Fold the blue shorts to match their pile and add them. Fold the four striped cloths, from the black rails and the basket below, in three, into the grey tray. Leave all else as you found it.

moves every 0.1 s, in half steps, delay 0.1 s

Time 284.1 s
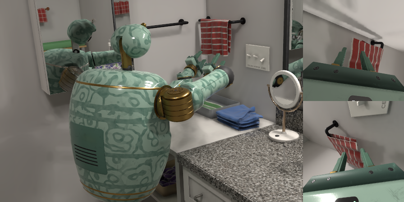C516 R581588724550442564554579530043e563589625 L561590764553463577465408480043e476636682

R503494503 L504494506
R506492507 L506492511
R507490509 L510492513
R509488510 L512492514
R509486510 L513490516
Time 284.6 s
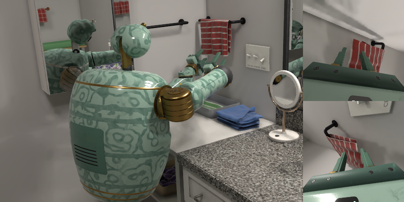C516 R582586726550441564554579530043e562589626 L563588767553463577465409480043e477632684

R508486512 L514490519500502500500
R508486512 L514490519
R509486510e497506503 L513490516
R509488510e497508501 L512490514
R508492508 L509492510
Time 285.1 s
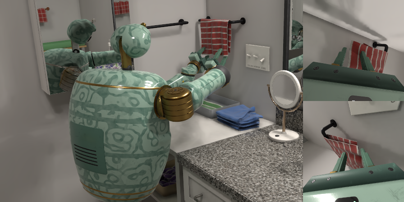C516 R585583730550441564554579530043e560589627 L566586772553463576464409480043e479623689

R502494505 L505496509500500500500
hold
L500498500
hold
hold
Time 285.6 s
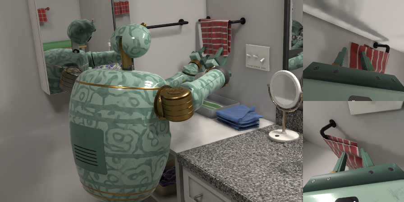C516 R586582731550441564554579530043e560590628 L567585774553463576464409480043e479618691

hold
R500498500500500500493 L499498497500500500495
hold
L498498499
hold
R499498497500500500494 L498498499500500500494
hold
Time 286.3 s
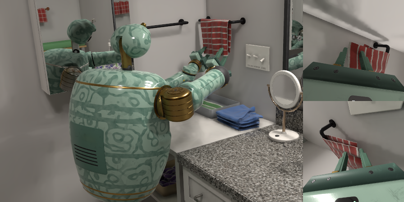C516 R586582731550442564554579530036e560590628 L567585774553463576465409480038e479618691

hold
hold
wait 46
R498500499500500500494 L498498499500500500494
hold
L498498499500500500497
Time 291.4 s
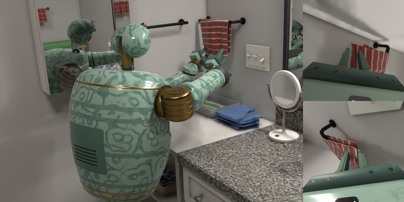C516 R586582731550442564554579530024e560590628 L567585774553463576465409480026e479618691

hold
L501498498
R499498497500500500495 L501498498500500500496
R499498497500500500494
hold
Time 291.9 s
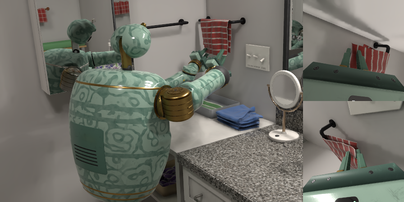C516 R586582731550442564554579530018e560590628 L568585774553463576465408480019e479618691

hold
R500498500500500500494 L498498499500500500494
hold
hold
hold
R498498499500500500497 L499498497501500498495
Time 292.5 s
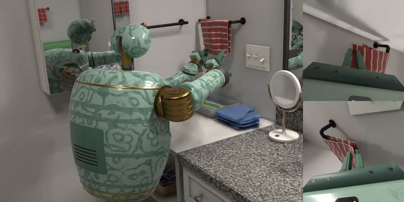C516 R586582731550442564554579530012e560590628 L567585774553463576465408480013e479618691

R498498499500500500504
R499498497 L498498499
hold
hold
R498498499501500498495 L499498497500500500495
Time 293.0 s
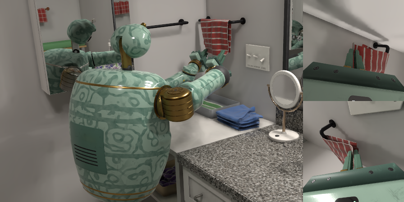C516 R586582731550442564554579530006e560589628 L567585774553463576464409480006e479618691

hold
R498500499500500500500
hold
hold
hold
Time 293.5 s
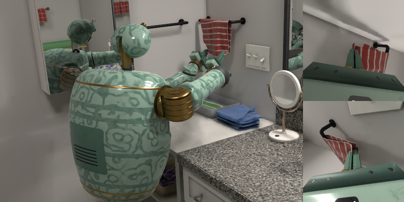C516 R586582731550442564554579530002e560590628 L567585773553463576464409480002e479618691

hold
hold
hold
hold
hold
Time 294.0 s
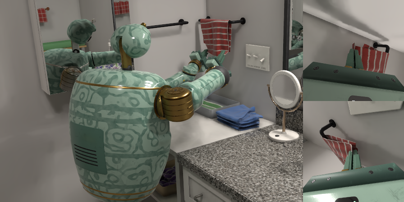C516 R586582731550442564554579530002e560590628 L567585773553463576464409480002e479618691

hold
R495498496498500504500 L493498495499500502500
R492498492496500509500 L484498491
R488496488494502515500 L476496484501502503500
R482496486490502518500 L469494481501502503500
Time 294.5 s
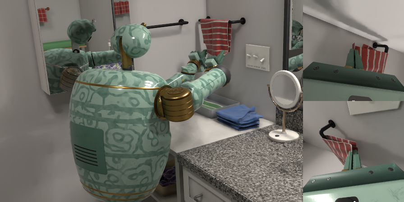C516 R585582730553445565550582528002e561588627 L566585772554464576465408481002e479621690

R479498483490500520500 L462492478499502502500
R478498480489500521500 L461490475501502503500
R475496477489502521500 L461490473500502506500
R473496476489502521500 L464492472496502509500
R472496473489502521500e511478483 L467494469494504515500
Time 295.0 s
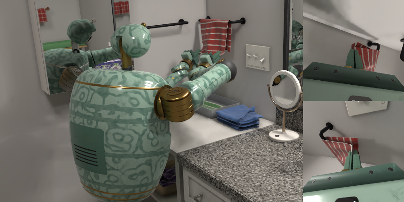C516 R579582725563464569533593518002e566582622 L556584766557467575468407483002e474635686

R471496471487502521500e510474482 L470494468492504520500
R470496468487500521500e511482485 L471496466488502523500
R471496466489500521500e511484483 L472494464488502523500
R474496463490502520500 L476492464488504523500
R473494465490502520500 L476492468489502521500
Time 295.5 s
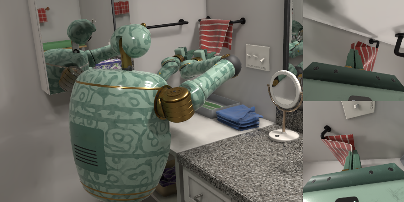C516 R571582717568485571514599507002e569577617 L548582757563485576486401492002e465640692

R477496471491502516500 L478492474493502517500
R482498480494502510500 L486494481495502511500
R491500490 L493498491495500507500
L497498497
R501498498
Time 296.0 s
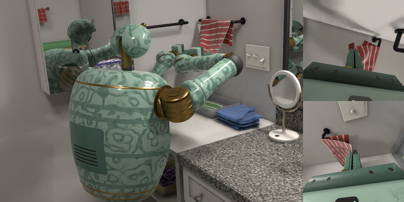C516 R566581711570497571504600501002e571575614 L544581751565497576497400499002e465639692

hold
hold
hold
hold
hold
B496500498
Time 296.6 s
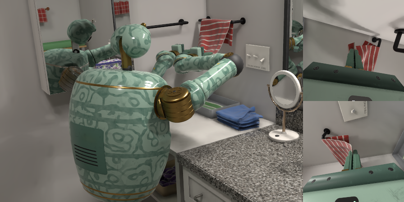C516 R567581711570496571504600501002e571575614 L544581752565497576497400499002e465639692

B486498494
B472497489
B459496483
B450495478
B443494476
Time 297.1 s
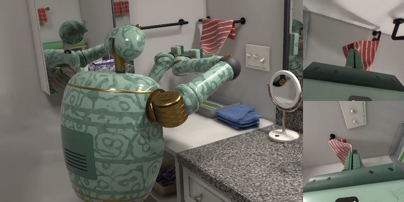C516 R564581694573496568504600501002e565575601 L543581736568497573497400499002e462639682

B441494476
B443494477
R499500502499500502500 B447495478
B456496481
B467496486
